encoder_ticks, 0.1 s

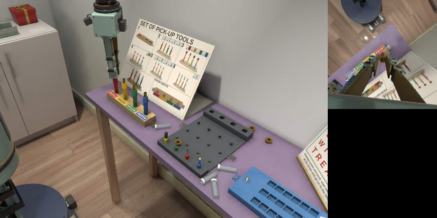R joints 14 30 133 1 17 -148, 558 -132 130, 0 1 -100, 73 68 0, 23. Torso joints 146. Camera 74 -961 637, 54 59 -59, 74 -67 1
2209,2394,3562,2059,2237,365,23,146

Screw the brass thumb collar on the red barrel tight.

2209,2394,3562,2060,2235,604,0,146
